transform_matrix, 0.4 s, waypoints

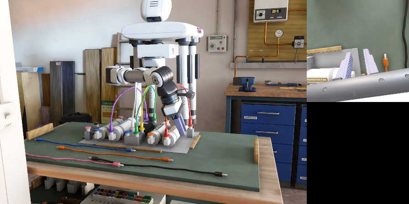R 767 292 121, -17 30 -94, 98 7 -16, 26. Base. Camera 1785 527 429, -93 -32 -18, -32 95 -2
matrix: -0.021 0.985 -0.171 0.767 0.950 0.073 0.302 0.292 0.310 -0.157 -0.938 0.121; gripper: 0.026
base: 0.000 0.000 0.000

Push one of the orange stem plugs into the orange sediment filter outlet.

matrix: 0.034 0.999 0.004 0.822 0.713 -0.027 0.700 0.208 0.700 -0.020 -0.714 0.082
